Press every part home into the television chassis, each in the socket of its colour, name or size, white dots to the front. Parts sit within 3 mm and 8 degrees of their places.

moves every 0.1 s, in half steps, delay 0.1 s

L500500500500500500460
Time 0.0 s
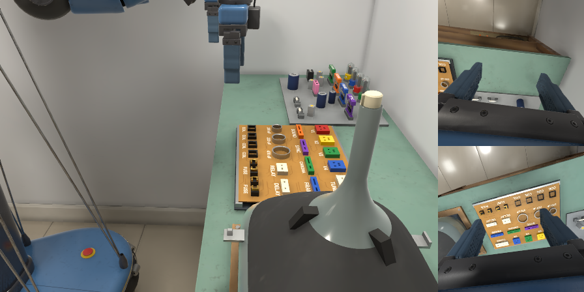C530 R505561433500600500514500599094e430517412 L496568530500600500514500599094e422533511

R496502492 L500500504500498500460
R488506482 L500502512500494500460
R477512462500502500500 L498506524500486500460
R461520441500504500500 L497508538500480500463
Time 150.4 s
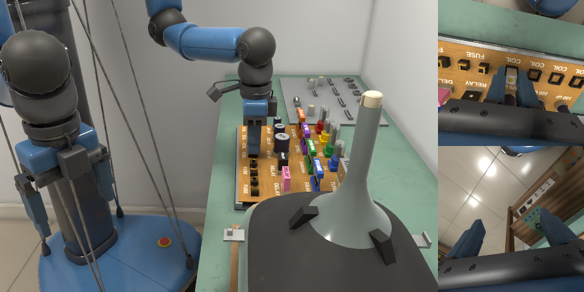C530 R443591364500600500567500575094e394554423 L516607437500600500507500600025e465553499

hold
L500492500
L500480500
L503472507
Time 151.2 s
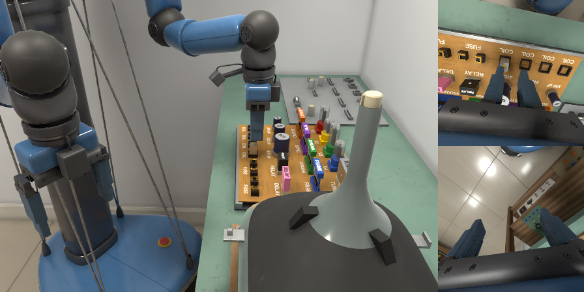C530 R443591364500600501567500575094e394554423 L519600442501600500508500600025e465553500

L549492592501510502500
L550494594500512500500
L550496594502512499500
L549498596502512499500
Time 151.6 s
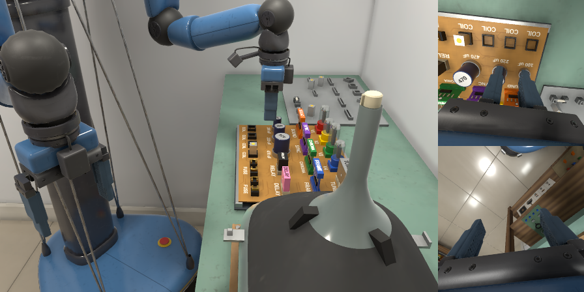C530 R443591364500600500567500575094e394554423 L529597461500600499516501599028e464553505

L550498596502514499500
L551500596502514499500
L551500593502514499500
L551502593502514499500
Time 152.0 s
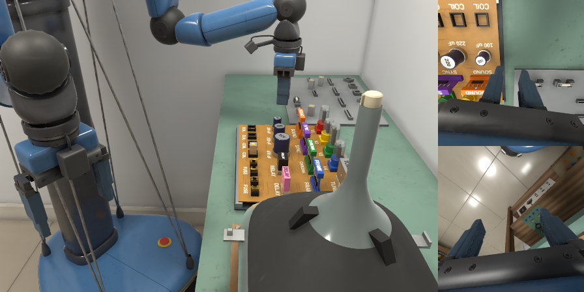C530 R443591364500600500567500575094e394554423 L540597482500600500525500597028e465553507

L552502595502512499500
L551502596502512499500
L551502596502514499500
L552504595500514500500
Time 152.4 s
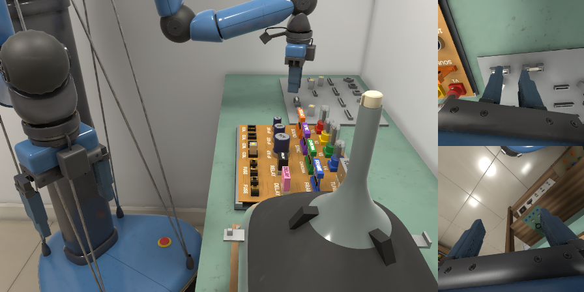C530 R443591364500600500567500575094e394554423 L551597503500600500535500594028e472552509

L552506595500512500500
L551508593502512499500
L552510595502512499500
L548512590502510499500
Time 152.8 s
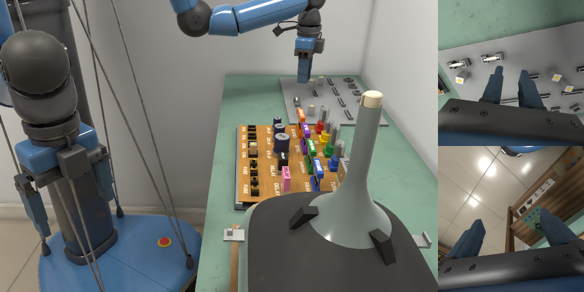C530 R443591364500600500567500575094e394554423 L561598521500600499543501590028e484550514

L543516579502508499500
L532518560502506499500
L519518537
L510514517
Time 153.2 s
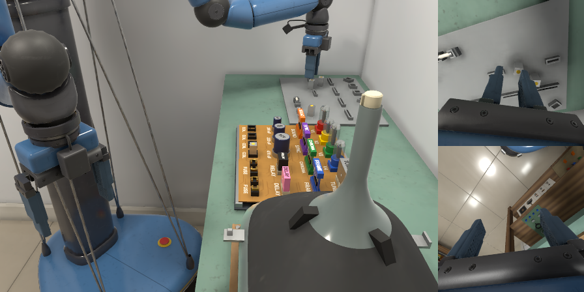C530 R443591364500600500567500575094e394554423 L571602539500600500549501587028e494545520

hold
L500500500
L499500498
hold
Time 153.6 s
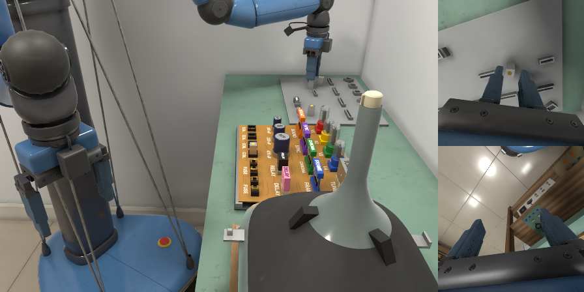C530 R443591364500600500567500575094e394554423 L572604543500600500550500587028e496544521

hold
L502512499500498500500
L503522497500496500500
L503526497
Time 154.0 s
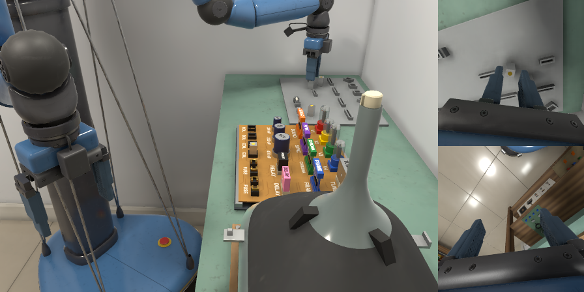C530 R443591364500600500567500575094e394554423 L573605543500600500549500587028e496544521

L502524499
L500514500
hold
hold
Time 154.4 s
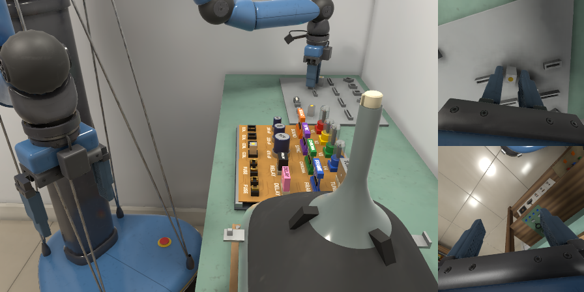C530 R443591364500600500567500575094e394554423 L573610542500600500548500588028e496544521

L497500499500500500471
hold
hold
hold
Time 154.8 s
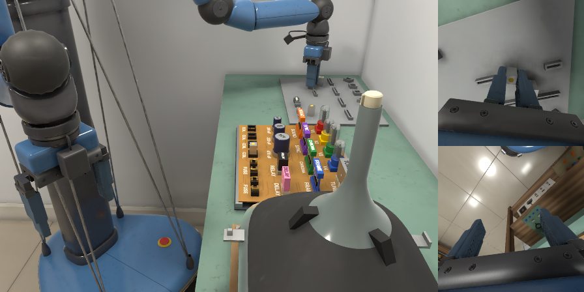C530 R443591364500600500567500575094e394554423 L573610542500600500548500588015e496544521

hold
hold
L500496500
L498488496
L493478490
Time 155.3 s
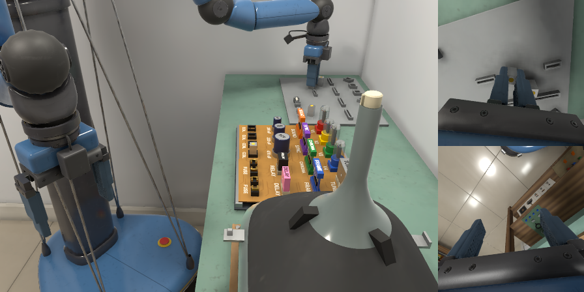C530 R443591364500600500567500575094e394554423 L573610542500600500548500588014e496544521

L481472467500496500500
L466472445500492500500
L455474426500492500500
L449476413498490501500
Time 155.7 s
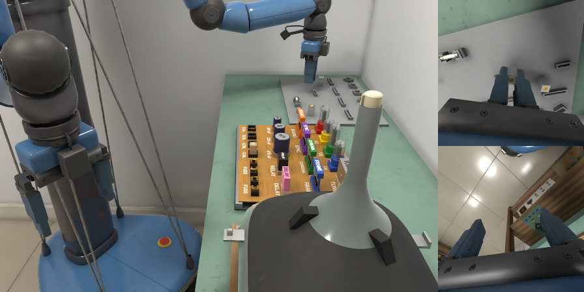C530 R443591364500600500567500575094e394554423 L568604533501600501545499589014e490547518

L446482410498488501500
L446486410498488501500
L448488410498488501500
L448488410498488501500
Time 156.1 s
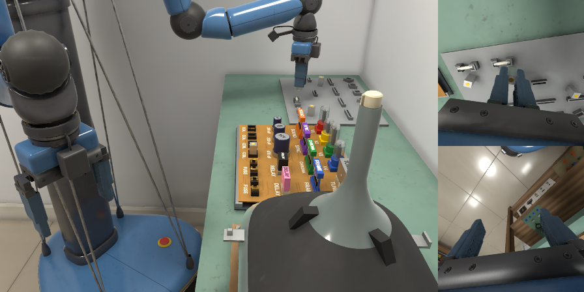C530 R443591364500600500567500575094e394554423 L556600514501600500537500593014e478551511

L448488410498486501500
L446490410498486501500
L445492409500486500500
L447492408500486500500
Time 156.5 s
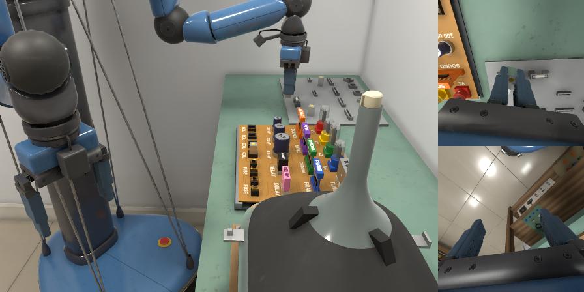C530 R443591364500600500567500575094e394554423 L546598496501600500529500596014e467553508

L448494410498488501500
L448496410498488501500
L447498408498486501500
L447500408498488501500
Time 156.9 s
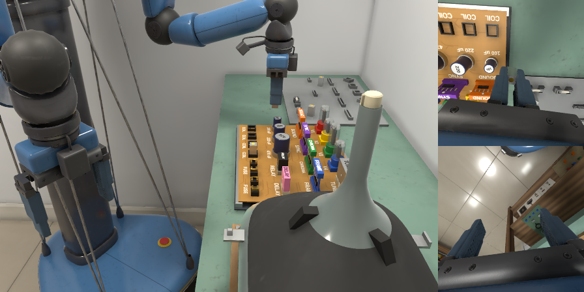C530 R443591364500600500567500575094e394554423 L534596477501600501519499598014e462554508

L447504408498488501500
L449510409498488501500
L456522419498492501500
L464530435498494501500
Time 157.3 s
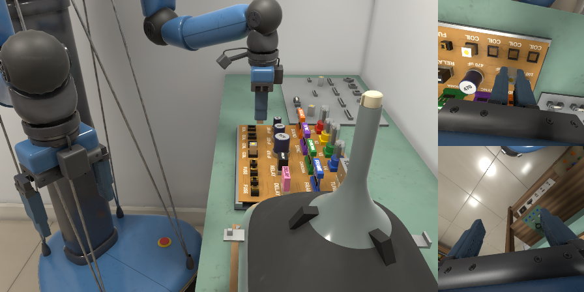C530 R443591364500600500567500575094e394554423 L521597455501600501509499600014e461554506

L478532462
L493528485498498501500
L498516496
hold
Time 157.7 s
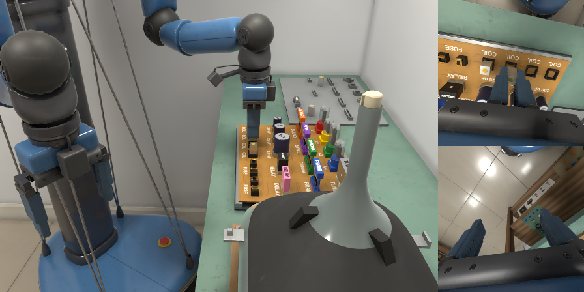C530 R443591364500600500567500575094e394554423 L517604448500600500507500600014e461554505

hold
hold
L502504499
L502508499501498502500
L500510500
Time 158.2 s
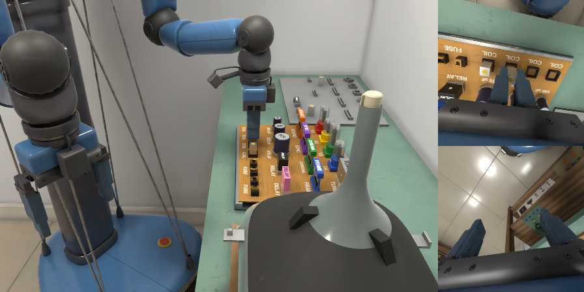C530 R443591364500600500567500575094e394554423 L517605447500600500506500600014e461554505

L500512500500500500500
L500516500
L498522501
L499530503
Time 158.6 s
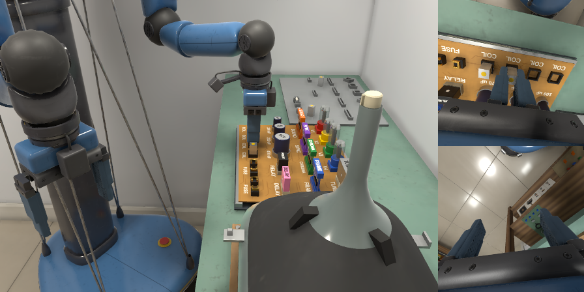C530 R443591364500600500567500575094e394554423 L517607447500600500506500600014e462553505

L497536503
L497534503
hold
hold
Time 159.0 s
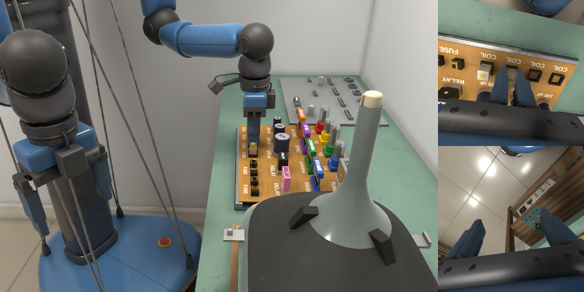C530 R442591364500600500567499575094e394554424 L517608447500600500506500600014e462553504

L497520503
L499508503
L499502503
L498496501
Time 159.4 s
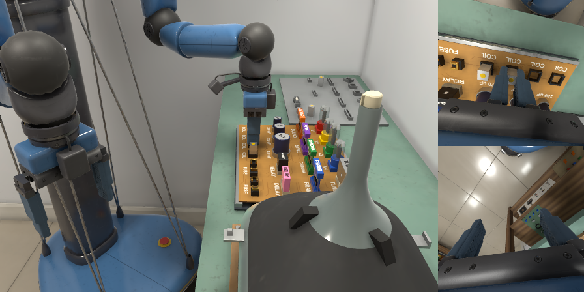C530 R443591364500600500567500575094e394554424 L517608447500600500506500600014e461554505

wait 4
L498494501500500500511
hold
hold
hold
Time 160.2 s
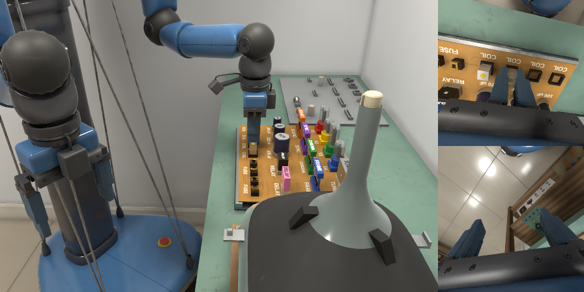C530 R443591364500600500567500575094e394554423 L517608447500600500506500600014e461554505

hold
L500500500
L502494499
L503482501
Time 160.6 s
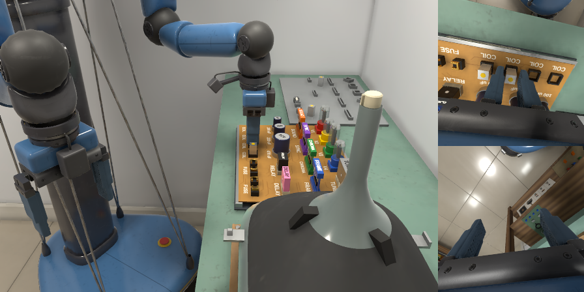C530 R443591364500600500567500575094e394554424 L517607447500600500506500600025e461554505

L506472508
L512466521500502500500
L525468541500504500500
L541476565500504500500
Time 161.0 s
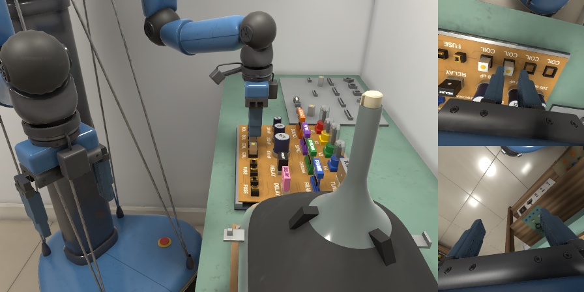C530 R443591364500600500567500575094e394554423 L518602449500600500507500600025e461554505

L551486582502506499503
L556492589502508499500
L557494591500508500500
L557496591502508499500
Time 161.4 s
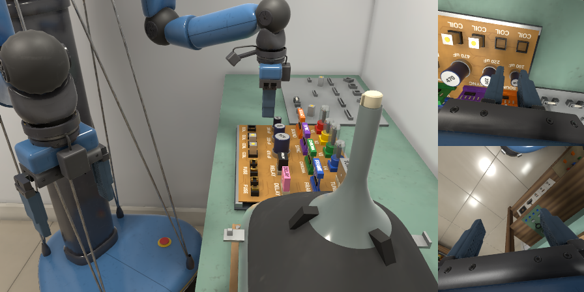C530 R443591364500600500567500575094e394554423 L529598466500600500511500599025e461554507

L557498590502510499500
L560498591502510499500
L560498591502510499500
L558502592502510499500
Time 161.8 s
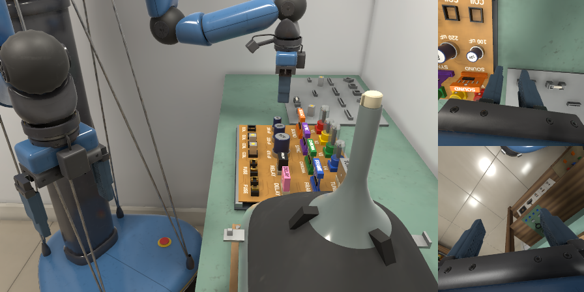C530 R443591364500600500567500575094e394554423 L541597486500600499518501598028e466553507

L560502591502510499500
L559502590502510499500
L559502590502508499500
L560502591502508499500
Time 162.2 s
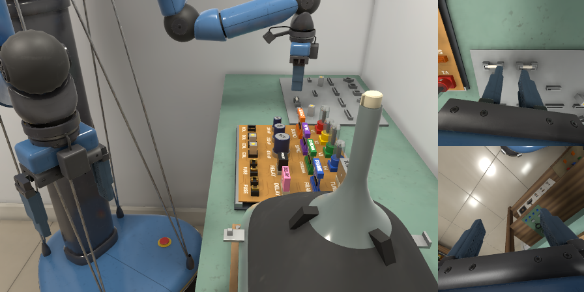C530 R443591364500600500567500575094e394554423 L552597503500600500524500597028e475552509

L560504591500510500500
L560504591500510500500
L559506590502508499500
L557508590502508499500
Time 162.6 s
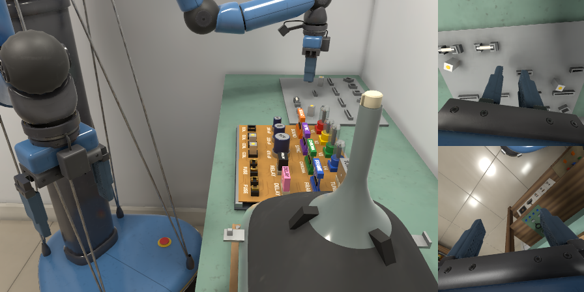C530 R443591364500600500567500575094e394554423 L567598526500600499532501595028e488548515

L554512585502508499500
L550516576502506499500
L537520558502504499500
L523520536
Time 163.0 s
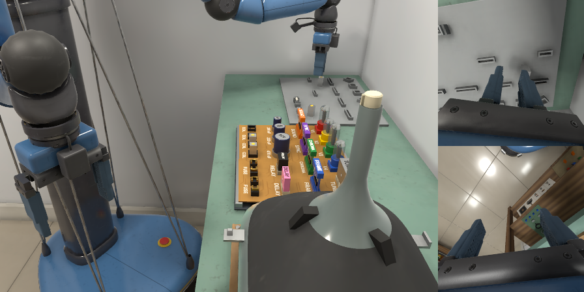C530 R443591364500600500567500575094e394554423 L579601544499600500537501593028e502540523

L512514517
L504504505
hold
hold
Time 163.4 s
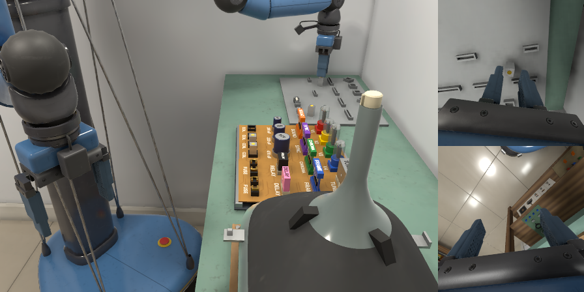C530 R443591364500600500567500575094e394554423 L582604550500600500538500593028e506537526

hold
L501512497
L500524496500498500500
L501526497
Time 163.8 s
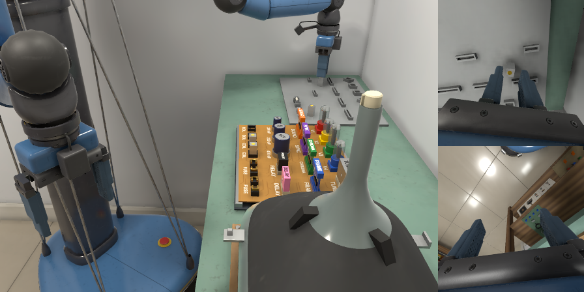C530 R443591364500600500567500575094e394554423 L582605549500600500538500593028e506537526

L500524500
L500514500
hold
hold
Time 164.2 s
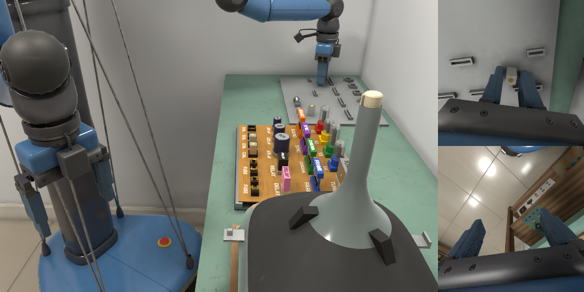C530 R443591364500600500567500575094e394554423 L582610549500600500537500593028e507537526

L500498500499500498471
hold
hold
hold
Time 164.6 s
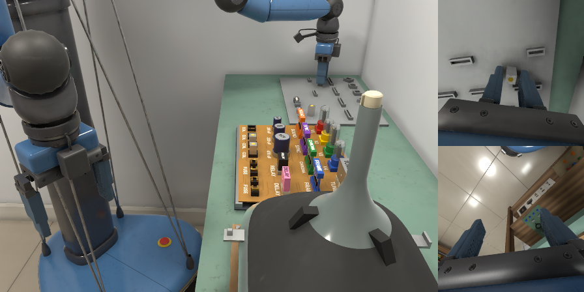C530 R443591364500600500567500575094e394554423 L582610549501600500537500593028e507537526

hold
hold
hold
L496490495
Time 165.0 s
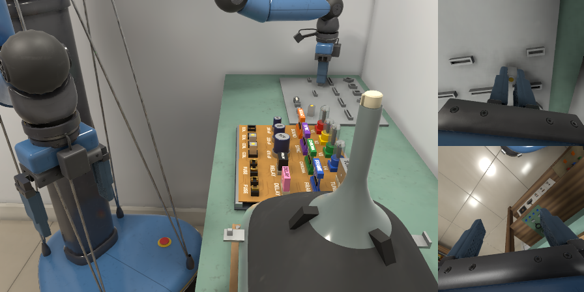C530 R443591364500600500567500575094e394554423 L582610549501600500537500593014e507537526

L491480489
L479474468500496500500
L462472447501494502500
L448476429501494502500
